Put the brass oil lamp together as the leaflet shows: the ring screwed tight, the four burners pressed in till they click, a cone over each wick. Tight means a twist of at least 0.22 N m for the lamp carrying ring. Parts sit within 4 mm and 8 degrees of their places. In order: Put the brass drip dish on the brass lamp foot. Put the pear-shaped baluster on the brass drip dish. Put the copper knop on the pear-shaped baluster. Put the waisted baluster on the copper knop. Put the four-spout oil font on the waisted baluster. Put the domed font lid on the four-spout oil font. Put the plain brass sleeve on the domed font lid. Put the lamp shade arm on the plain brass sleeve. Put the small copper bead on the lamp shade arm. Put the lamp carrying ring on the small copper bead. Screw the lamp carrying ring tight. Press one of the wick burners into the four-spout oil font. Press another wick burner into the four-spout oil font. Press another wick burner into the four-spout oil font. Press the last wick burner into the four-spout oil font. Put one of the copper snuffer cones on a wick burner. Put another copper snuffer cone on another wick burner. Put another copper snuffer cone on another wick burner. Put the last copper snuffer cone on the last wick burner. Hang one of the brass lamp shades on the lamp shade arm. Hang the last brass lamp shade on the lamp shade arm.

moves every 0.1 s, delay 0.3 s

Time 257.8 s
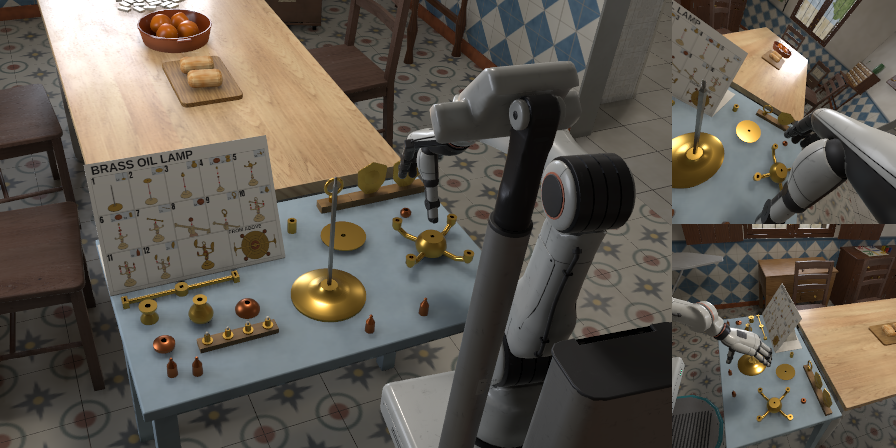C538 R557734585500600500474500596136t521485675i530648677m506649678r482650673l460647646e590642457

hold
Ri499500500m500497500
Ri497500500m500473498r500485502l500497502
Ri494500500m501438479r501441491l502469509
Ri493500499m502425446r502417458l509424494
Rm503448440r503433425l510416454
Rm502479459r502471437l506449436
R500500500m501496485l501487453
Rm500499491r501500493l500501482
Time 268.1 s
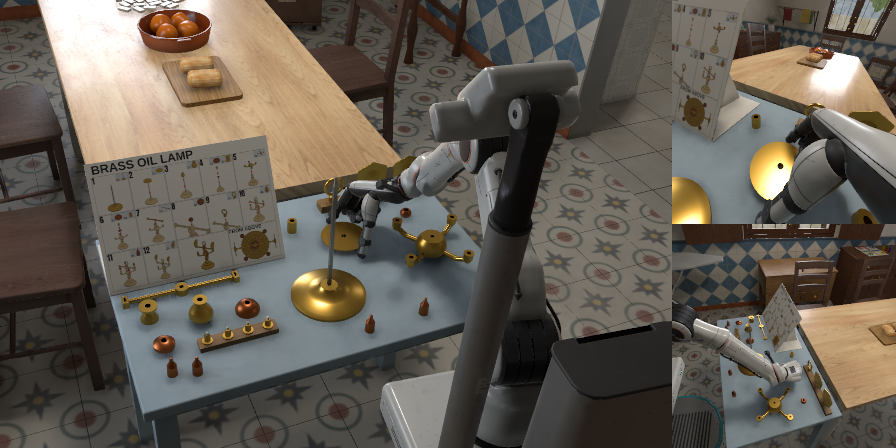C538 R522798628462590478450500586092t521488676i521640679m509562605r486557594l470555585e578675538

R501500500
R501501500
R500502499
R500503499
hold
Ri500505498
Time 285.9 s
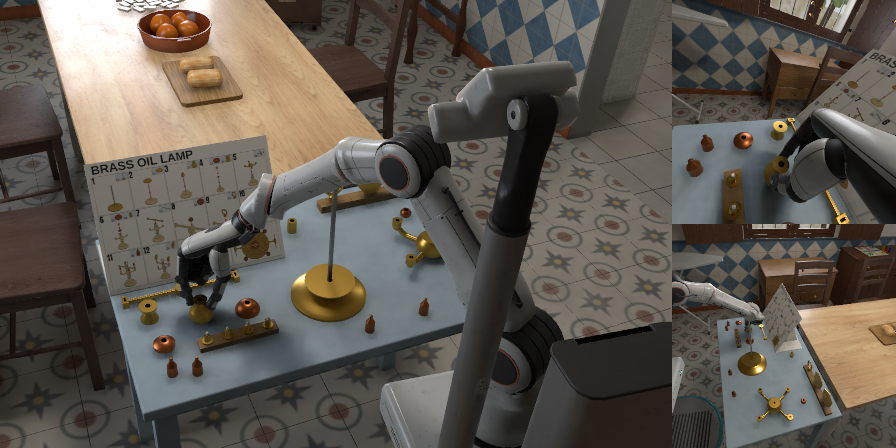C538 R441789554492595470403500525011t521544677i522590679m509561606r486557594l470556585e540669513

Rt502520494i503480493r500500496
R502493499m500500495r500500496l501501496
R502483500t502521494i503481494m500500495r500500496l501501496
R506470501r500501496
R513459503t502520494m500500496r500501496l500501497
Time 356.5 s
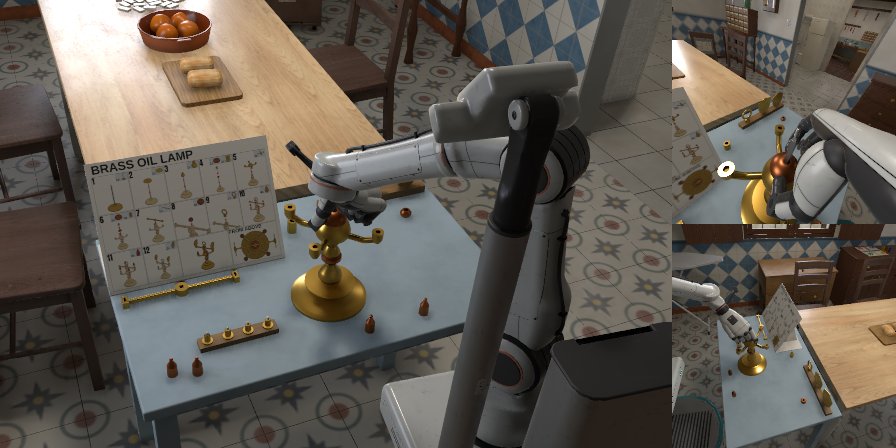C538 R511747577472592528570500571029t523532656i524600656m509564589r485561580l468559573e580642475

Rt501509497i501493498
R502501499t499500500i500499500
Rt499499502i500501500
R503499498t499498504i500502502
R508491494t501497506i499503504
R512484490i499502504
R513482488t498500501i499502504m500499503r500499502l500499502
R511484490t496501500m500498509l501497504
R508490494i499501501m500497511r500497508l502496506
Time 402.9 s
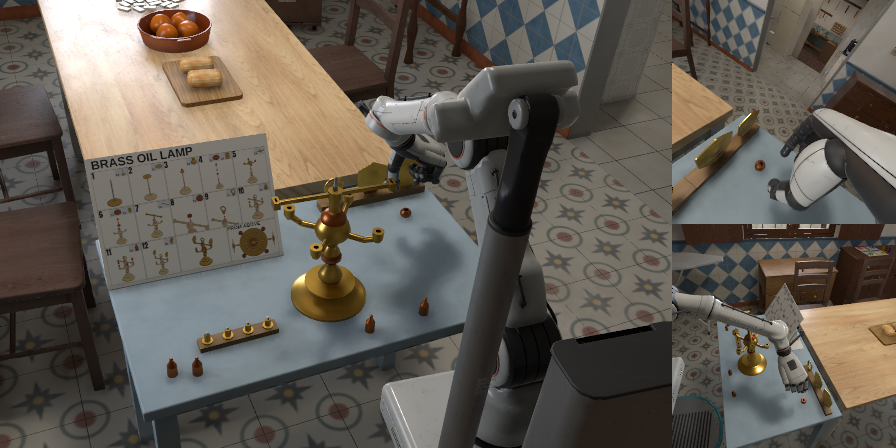C538 R560771646491599514585501552027t521533676i522601678m509562605r486557594l470556584e569663524

R500516504
R499507500
R500502499
hold
hold
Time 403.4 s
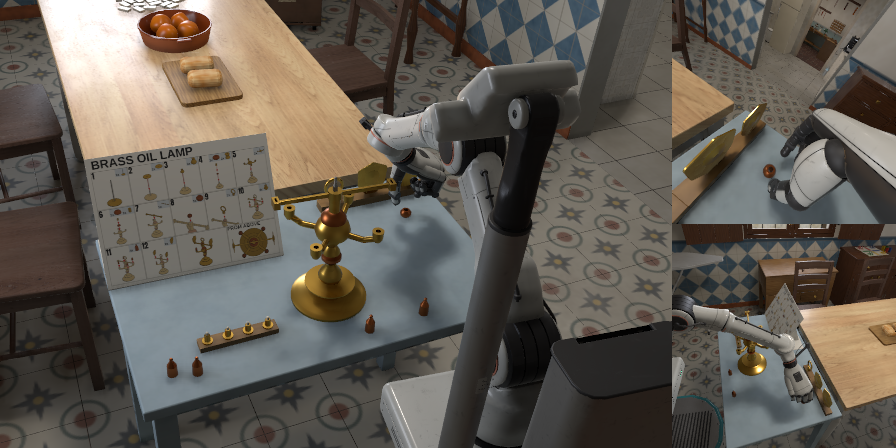C538 R562785652491599514586501551027t521533676i522601678m509562605r486557594l470556584e568673534

hold
hold
hold
R499500499
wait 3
R502509502
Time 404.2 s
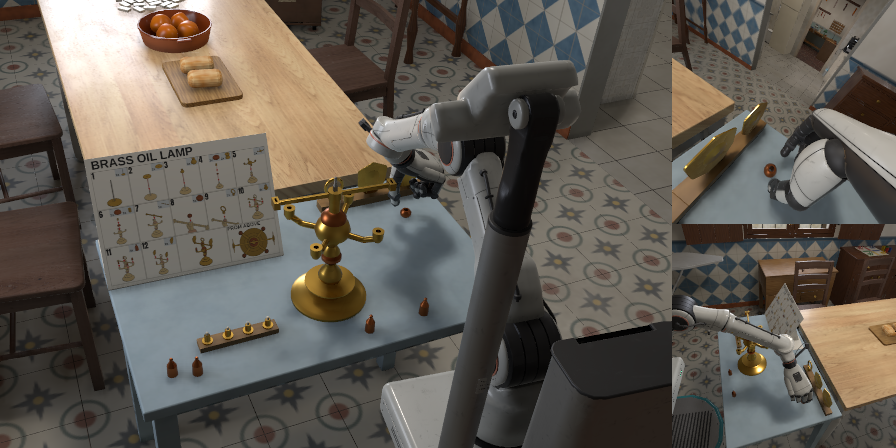C538 R562785652491598515586500551027t521533676i522601678m509562605r486557594l470556584e568673534

R504519504
R504525505500501500500
R502522504
R501517502
R500510501
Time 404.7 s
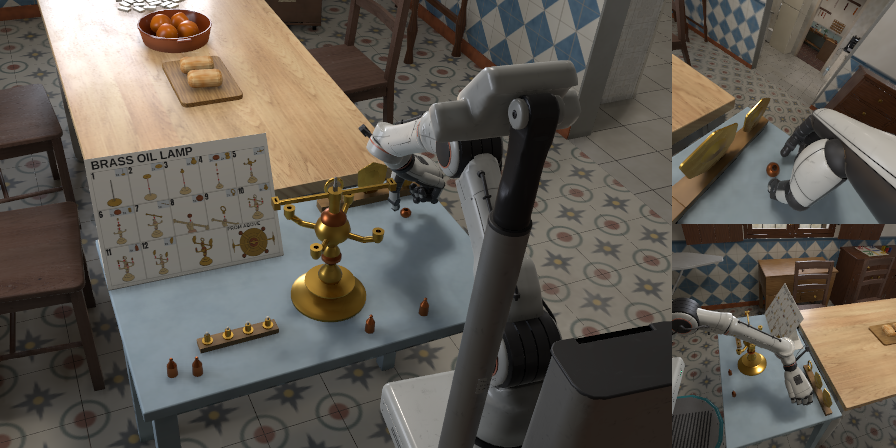C538 R563791654491599515586500551027t521533676i522601678m509562605r486557594l470556584e567676536

R500504500
hold
hold
hold
hold
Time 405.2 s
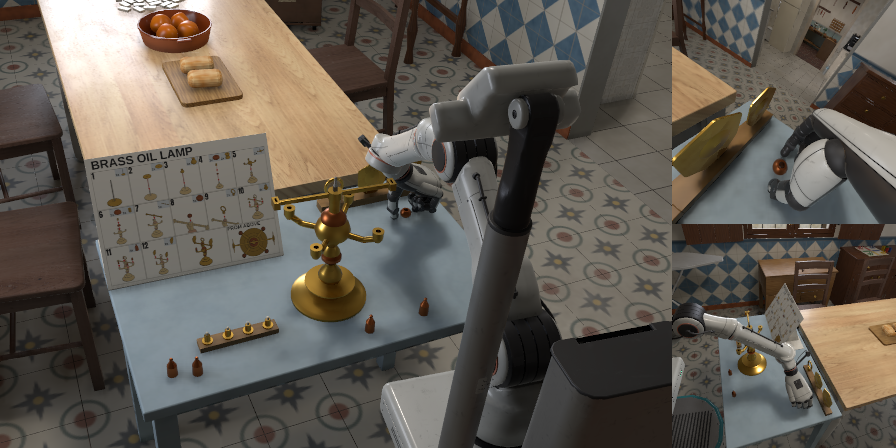C538 R563798655491598515586500551027t521533676i522601678m509562605r486557594l470556584e567681540

Rt500505500i500494500
Rt500510500i500488500
Rt500511500i500487500
Rt500510500i501487500
Rt500499500i500497499
Rt500503499i501494498m500500499r500500498l500500499
Rt501509497i501490496m500499495r500500496l500500496
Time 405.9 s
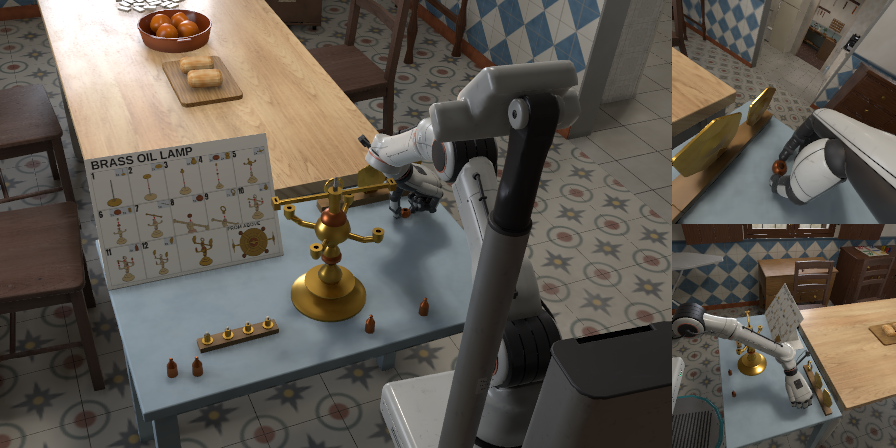C538 R563798655491598515586500550013t521542677i522590679m509562605r486557594l470556584e567681540

Rt501513496i501489496r500500496l501501496
R500493499m500500495r500500496l501501496
R500482499t501514497i502488497m500500495r500500496l501501497
R497470494t502513497r500500496l500501497
R492461486i502487497m500500496r500501496l500501497
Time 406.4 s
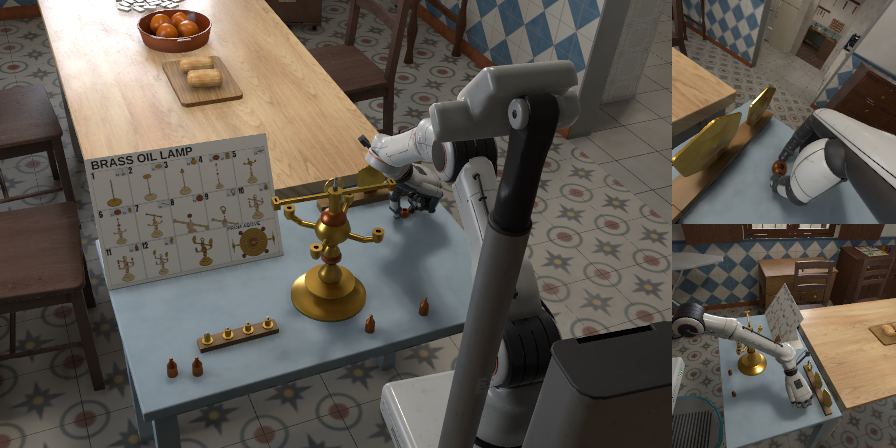C538 R563798655491598515586500550011t521542676i522587678m509561601r486557590l470556581e567681540

R487458479500501500500m500500496r500501496l500501497
R484457474
R483459470499501499500m500500496r499501496l500501497
R482460469
R481459468m500501497r499502498l500501498
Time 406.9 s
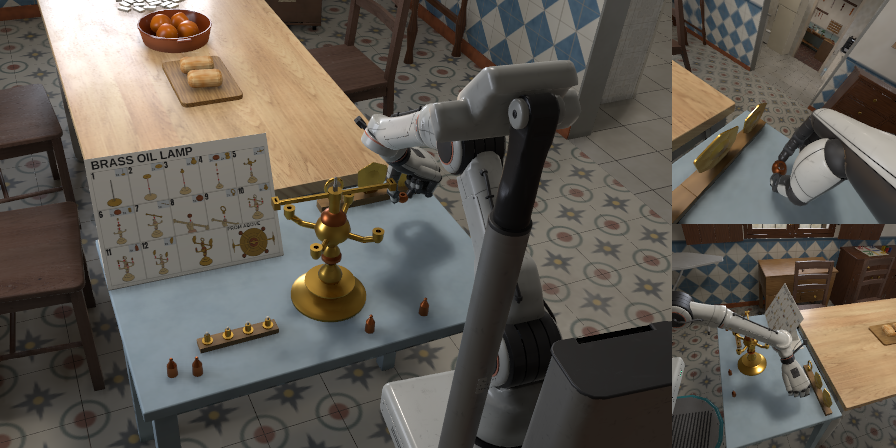C538 R558779648491598516587500550011t521542676i522588678m509562594r486558584l470558575e567671532

R482460468
R482461467m500502499r500502499
R482461467
R482461468
R483461468
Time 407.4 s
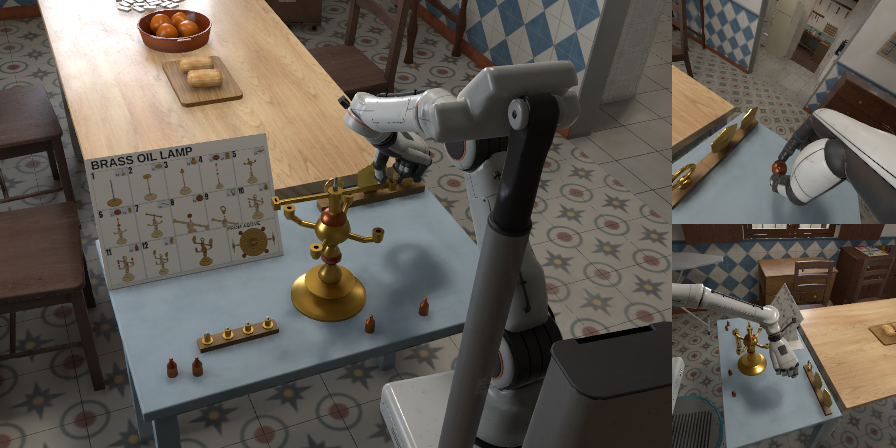C538 R548758632492598517587499549012t521542676i522588678m510563590r486559580l469559573e566657516

R482461467
R481461466
R480463466499499500500
R479465466
R478465465498499500500
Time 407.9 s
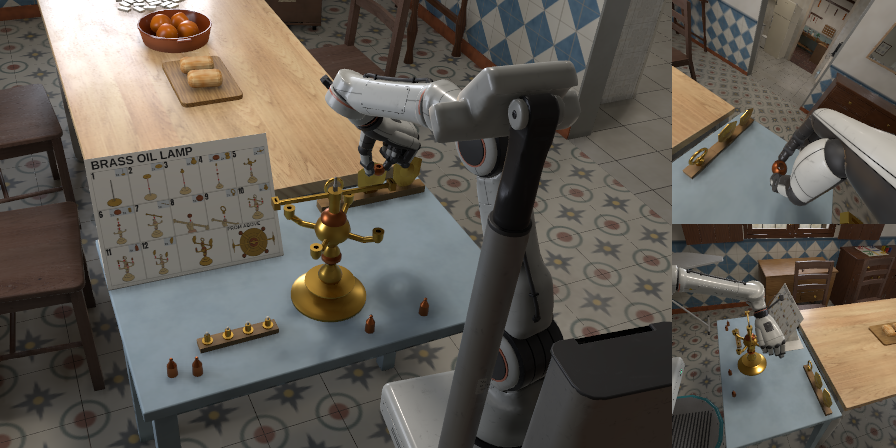C538 R537737614492598516587499549012t521542676i522588678m510564589r486560580l469559572e569649500

R477467465
R477470467499499500500
R478474469
R484482476
R490490485
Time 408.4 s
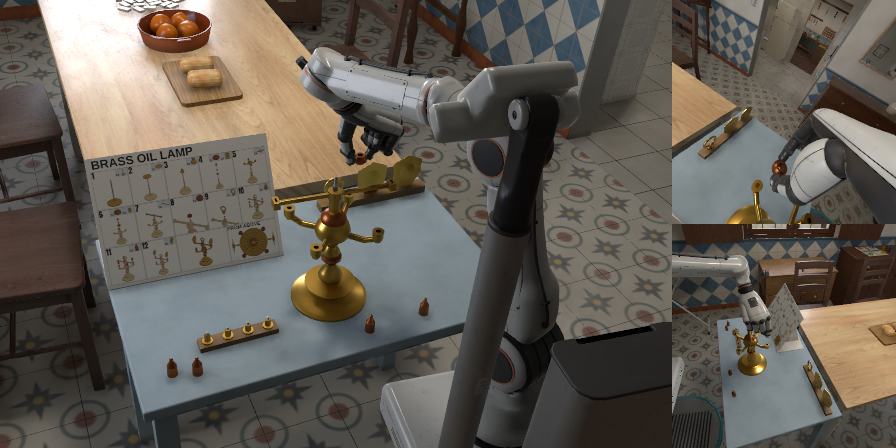C538 R524718596492598516587499550012t521542676i522588678m510564589r486560580l469559572e571645489

R495497493
hold
hold
hold
hold
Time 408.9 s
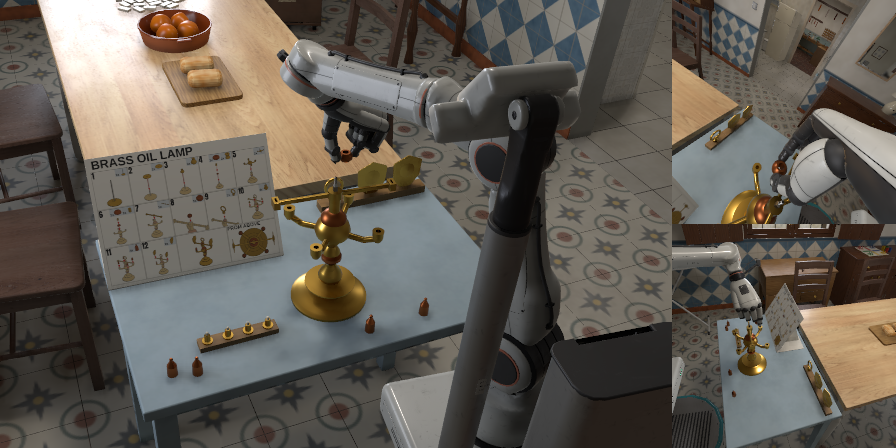C538 R517712587492598516586499551012t521542676i522588678m510564589r486560580l469559572e571644485

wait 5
R502498499
hold
hold
hold
R499500492
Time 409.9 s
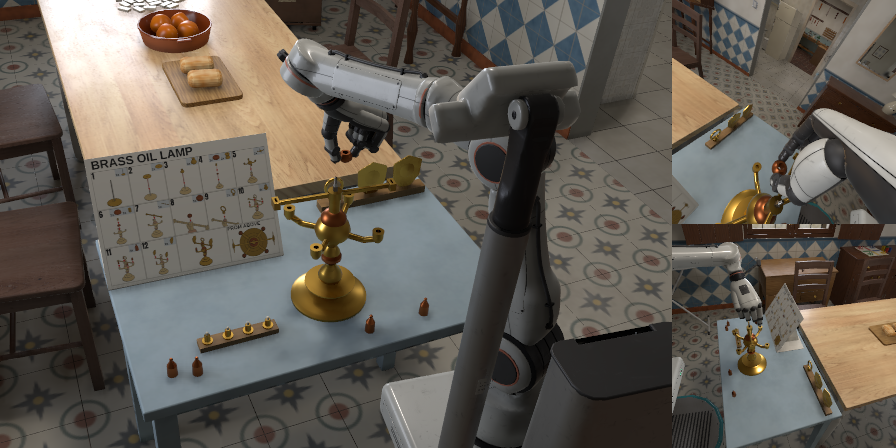C538 R517712587491598515586500551012t521542676i522588678m510564589r486560580l469559572e571644485

R496500483500499501500
R493500477501499501500
R493500476501500501500
R495502481501500501500
R497503488500500501500
R499502494
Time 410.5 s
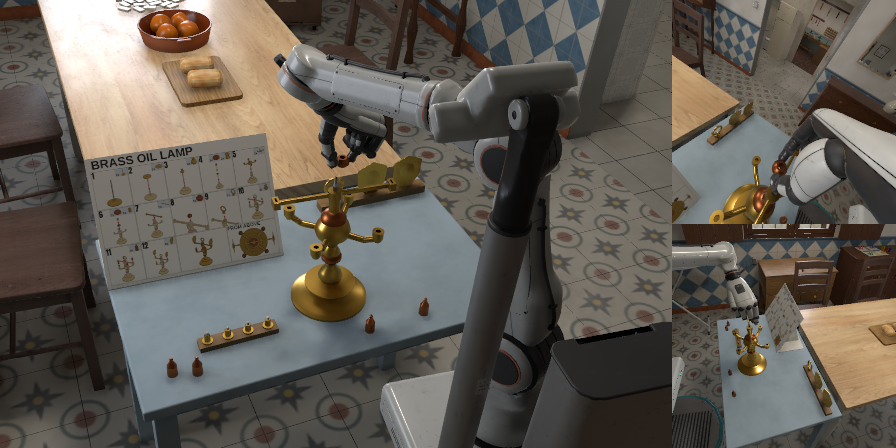C538 R515712581491598516586500551012t521542676i522588678m510564589r486560580l469559572e573643482

hold
hold
hold
R501500500
R501503500
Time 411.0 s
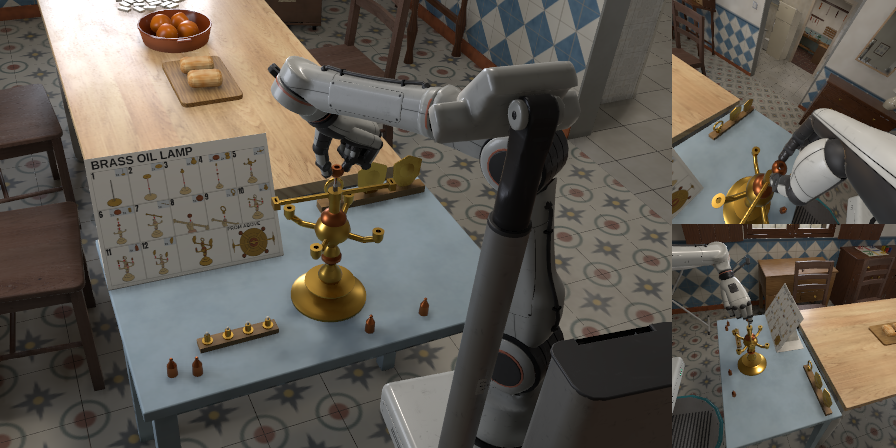C538 R513713575490598517586500551012t521542676i522588678m510564589r486560580l469559572e574643480

R501504499
R502504499
R502504499
R502504500
R501504500
R501504500
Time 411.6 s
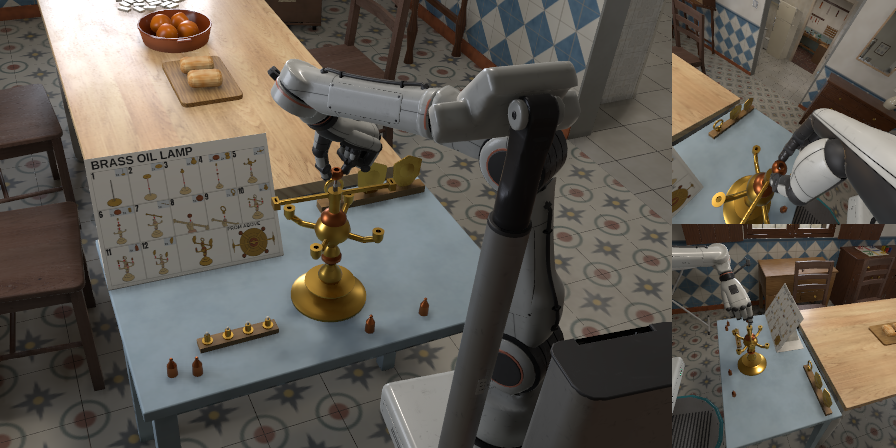C538 R512715575490598517586501551012t521542676i522588678m510564589r486560580l469559572e574643480

R501504500
R502504499
R502504499
R501504500
R501504500
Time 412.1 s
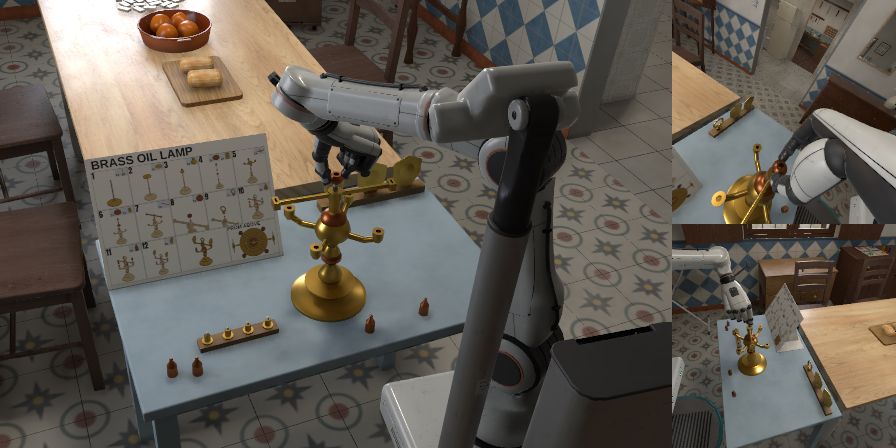C538 R512718576490598517586501551012t521542676i522588678m510564589r486560580l469559572e573643480

R501504499
R502504499t503512497r499501499
R502505499
R501505500
R501504500
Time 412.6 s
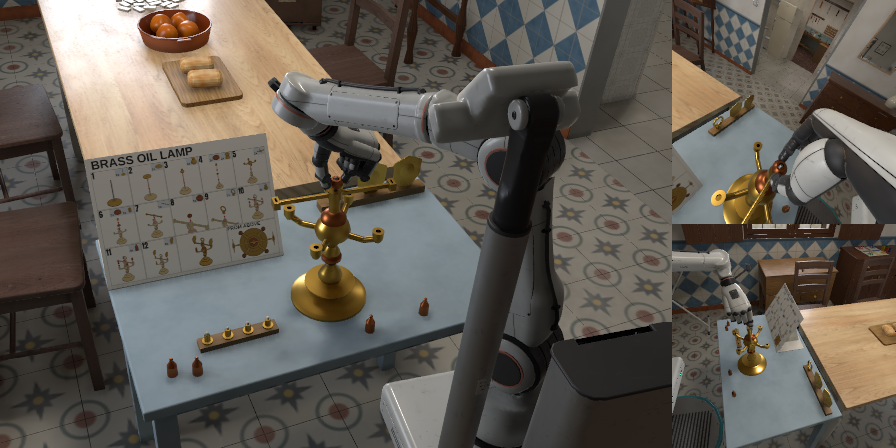C538 R512721576490598517586500551012t521542676i522588678m510564589r486560580l469559572e573643480

R501502500
hold
hold
R502501499t501506498i501494498
R502500499t500499500i500499500
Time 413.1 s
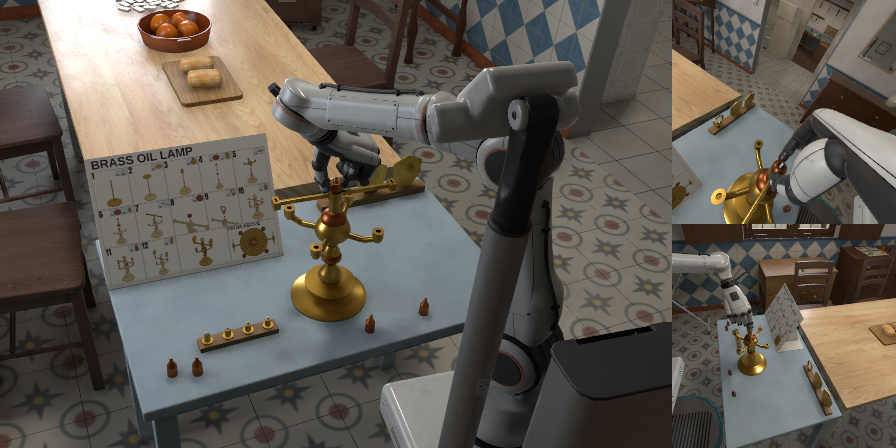C538 R513723576489598517586500551013t523542676i522588678m510564589r485561580l469560572e573643481

Ri500501500
R502498498t500499500i500502500
R505489494t500498500i500502500
R509479491t500498500i500503500
R515472495500501500500t499492500i499510500m500497504r500500504l501497503
R521472503500502500500t499487500i499514499m500499505r500499506l500498504
R523478520501505500500t499484500i499516499m499499510r501495507l501497508
R519490535502506501500t499490500i500511500m499499510r500498507l501499505
